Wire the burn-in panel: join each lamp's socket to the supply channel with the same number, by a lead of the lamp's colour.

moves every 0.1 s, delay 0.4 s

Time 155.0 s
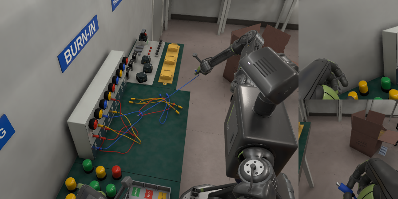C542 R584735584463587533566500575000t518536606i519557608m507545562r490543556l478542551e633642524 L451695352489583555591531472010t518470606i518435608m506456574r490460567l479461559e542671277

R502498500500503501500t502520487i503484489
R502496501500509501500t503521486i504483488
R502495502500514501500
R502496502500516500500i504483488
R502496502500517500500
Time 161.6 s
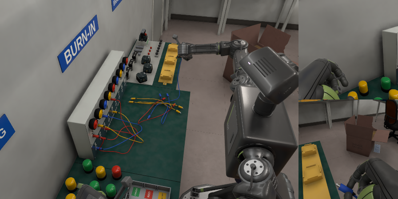C542 R546704584462581545576500564000t517536606i518558608m507545563r490543555l478542551e618659530 L451695352489583555591531472010t518470606i518435608m506456574r490460567l479461559e542671277

R454516481502484503500
R454517481502484503500
R454517481502483503500t502509495i502492495e478516497
R455519482502483504500t502511494i502490494
R456522484501484504500t502512493i503488493
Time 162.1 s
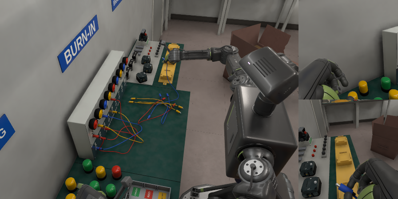C542 R518710574446577534553500585000t517537606i518558608m507545563r490543555l478542551e607669530 L451695352489583555591531472010t518470606i518435608m506456574r490460567l479461559e542671277

R457528486501486503500t502514492i503487492
R459532488501490502500t502515491i501485491
R463535490500494502500
R467537492
R473533495e468518482
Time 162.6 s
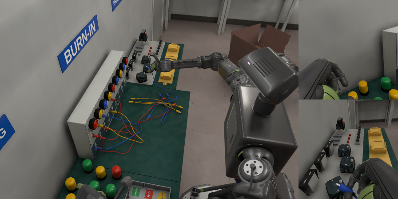C542 R495721566435573519528500596000t517537605i523557608m507545563r490543555l478542551e594680527 L451695352489583555591531472010t518470606i518435608m506456574r490460567l479461559e542671277

R478528496
R485519497
R490514497
R495507499501500500500t502513493i502488493
Rt502508496i502492496m500500499l500501500
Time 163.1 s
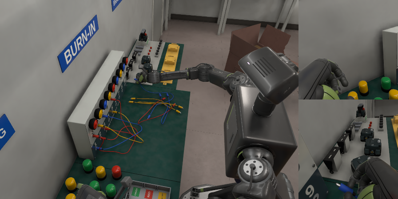C542 R476739561432572514520500598000t517537605i518558608m507545563r490543555l478542551e577691518 L451695352489583555591531472010t518470606i518435608m506456574r490460567l479461559e542671277

Rt501506497i501494497
R502499500
Rt501507497
Rm500500501l500499500
hold
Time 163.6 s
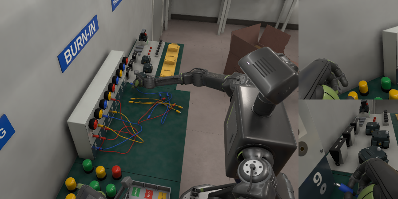C542 R472745560432572514520499598000t517537606i519558608m507545562r490543555l478542551e573693515 L451695352489583555591531472010t518470606i518435608m506456574r490460567l479461559e542671277

hold
hold
R496502500
R491505499
R489507498
R490506498
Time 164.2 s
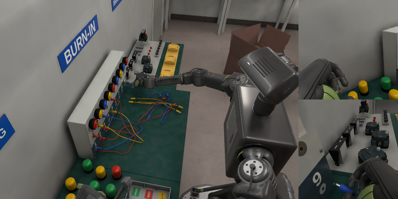C542 R472745561432572515520499598000t517537606i518558608m507545563r490543555l478542551e573693515 L451695352489583555591531472010t518470606i518435608m506456574r490460567l479461559e542671277

R490504499
R491502500
R493500501
R495499501
R497498501
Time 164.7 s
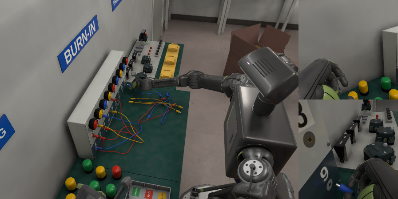C542 R466749560432572514520499598000t517537606i518558608m507546563r490543555l478542551e566695510 L451695352489583555591531472010t518470606i518435608m506456574r490460567l479461559e542671277

R497498500
R498496500t503508495i502492495
R499493500t503510494i502490494
R500491500t503512494i502489493
R500490500t503513493i502487492
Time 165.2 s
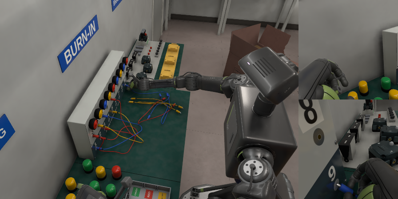C542 R464749561432572515520499598000t516537606i518558608m507546563r490543555l478542551e562695507 L451695352489583555591531472010t518470606i518435608m506456574r490460567l479461559e542671277

R500489500t504515492i503486492
R499489500t504516491i502485491
R498492498i499485490
hold
hold
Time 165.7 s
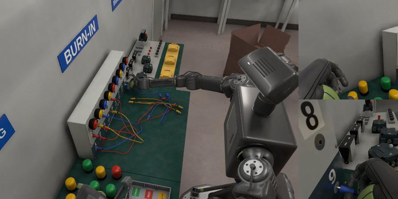C542 R464746561432572515520499598000t515537606i521558608m507546563r490543555l478542551e563694509 L451695352489583555591531472010t518470606i518435608m506456574r490460567l479461559e542671277

hold
R499496497t505517490i504484489
R498494495t505518489i504483488
R496495494i504482488
R494495495
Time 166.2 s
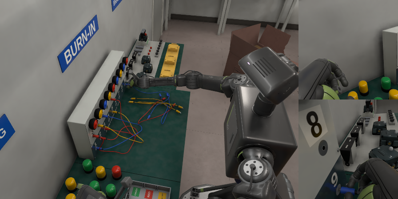C542 R464745561432572514520499598000t516537606i518558608m507546563r490543555l478542551e563694509 L451695352489583555591531472010t518470606i518435608m506456574r490460567l479461559e542671277

R492496495
R490496494
R488496492
R488496491t503518489i504480487
R489496491
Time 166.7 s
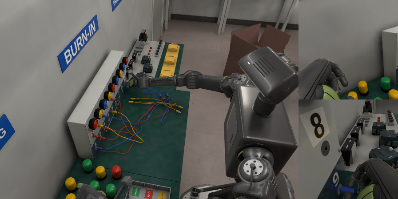C542 R463744560433572515521499598000t517537605i518559609m507546563r490543555l478542551e562693509 L451695352489583555591531472010t518470606i518435608m506456574r490460567l479461559e542671277

hold
hold
hold
R495497494500499500500t504515491i504481488m500499501r500500501l501500501
R497498496500500500500t502506496i502490493m500499505r500497503
